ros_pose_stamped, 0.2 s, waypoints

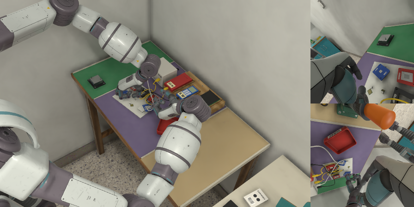R 678 -27 212, 21 97 -6, -65 10 -75, 12, tips 21 35 153, 23 81 155, 9 54 93. L 635 165 60, 4 -2 -100, 86 -51 4, 9, tips 24 -37 133, 26 -79 135, 9 -54 93. Base. Camera 87 -815 1234, 40 55 -74, 82 -58 1
right_pose: {position: {x: 0.6779, y: -0.0270, z: 0.2117}, orientation: {x: -0.649, y: 0.329, z: 0.171, w: 0.665}}
right_gripper: {position: 0.0122}
right_thumb: {thumb_x: 0.0209, thumb_y: 0.0351, thumb_z: 0.1530}
right_index: {index_x: 0.0229, index_y: 0.0813, index_z: 0.1551}
right_middle: {middle_x: 0.0088, middle_y: 0.0541, middle_z: 0.0929}
left_pose: {position: {x: 0.6350, y: 0.1652, z: 0.0602}, orientation: {x: 0.870, y: 0.492, z: 0.011, w: 0.019}}
left_gripper: {position: 0.0092}
left_thumb: {thumb_x: 0.0239, thumb_y: -0.0369, thumb_z: 0.1332}
left_index: {index_x: 0.0261, index_y: -0.0792, index_z: 0.1353}
left_middle: {middle_x: 0.0087, middle_y: -0.0539, middle_z: 0.0931}
base: {forward: 0.0000, left: 0.0000, turn_left: 0.000}

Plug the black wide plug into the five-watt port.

right_pose: {position: {x: 0.6780, y: -0.0269, z: 0.2120}, orientation: {x: -0.649, y: 0.329, z: 0.171, w: 0.665}}
right_gripper: {position: 0.0123}
right_thumb: {thumb_x: 0.0210, thumb_y: 0.0351, thumb_z: 0.1530}
right_index: {index_x: 0.0228, index_y: 0.0816, index_z: 0.1549}
right_middle: {middle_x: 0.0087, middle_y: 0.0541, middle_z: 0.0931}
left_pose: {position: {x: 0.6323, y: 0.1618, z: 0.0372}, orientation: {x: 0.861, y: 0.508, z: 0.007, w: 0.017}}
left_gripper: {position: 0.0093}
left_thumb: {thumb_x: 0.0238, thumb_y: -0.0370, thumb_z: 0.1332}
left_index: {index_x: 0.0257, index_y: -0.0797, index_z: 0.1349}
left_middle: {middle_x: 0.0087, middle_y: -0.0539, middle_z: 0.0932}
base: {forward: 0.0001, left: 0.0000, turn_left: 0.000}
